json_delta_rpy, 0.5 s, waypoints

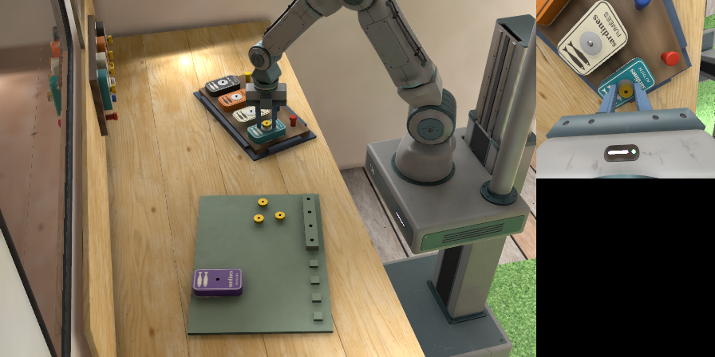R 425 -273 67, 0 0 -100, -97 24 0, 30. Base. Camera 767 1180 1174, -17 -73 -66, -97 24 -1

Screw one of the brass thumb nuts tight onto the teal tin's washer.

{"arm": {"position": {"x": -0.4, "y": 0.6, "z": -0.6}, "grip": 0.20}}
